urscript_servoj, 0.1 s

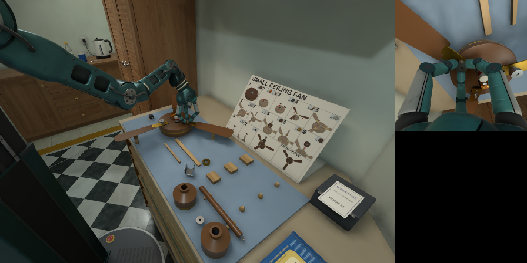R joints -57 40 59 -39 -90 -104, 425 403 90, 0 0 -100, -93 37 0, 18, tips 0 -17 151, 15 9 151, -14 8 152. Torso joints 769. Base. Camera 441 -378 566, 3 81 -58, 100 -6 -2
servoj([-0.9919, 0.7008, 1.0246, -0.6790, -1.5644, -1.8186])
rq_move(225)
set_thumb([0.000, -0.017, 0.151])
set_index([0.015, 0.009, 0.151])
set_middle([-0.014, 0.008, 0.152])
set_torso([0.769])
set_base([0.000, 0.000, 0.0000])

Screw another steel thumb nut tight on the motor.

servoj([-0.9911, 0.8308, 0.7667, -0.6868, -1.7199, -1.4290])
rq_move(250)
set_thumb([0.000, 0.001, 0.142])
set_index([-0.007, -0.004, 0.137])
set_middle([0.010, -0.006, 0.136])
set_base([0.000, 0.000, 0.0001])
